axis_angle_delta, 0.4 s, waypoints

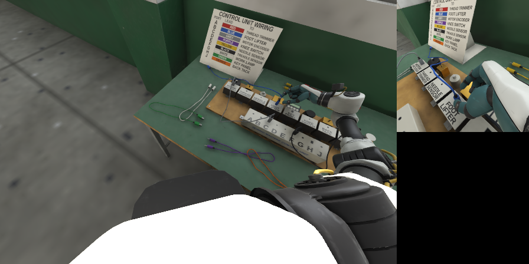R 458 -554 108, 24 71 -67, 96 -27 6, 14, tips 14 27 124, 15 67 125, 6 44 74, -10 40 66, -21 39 59. Base. Head -12 57. Camera 94 -21 614, 46 -11 -88, -21 -98 1

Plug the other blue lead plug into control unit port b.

position: -0.1 -0.3 0.5; rotation: -0.49 -0.87 -0.03 0.1; gripper: 1.3; thumb: 0.0 0.0 0.0; index: -0.1 0.0 0.0; middle: 0.0 0.0 0.0; ring: 0.0 0.0 0.0; little: 0.0 0.0 -0.1
base: 0.0 0.0 0.0
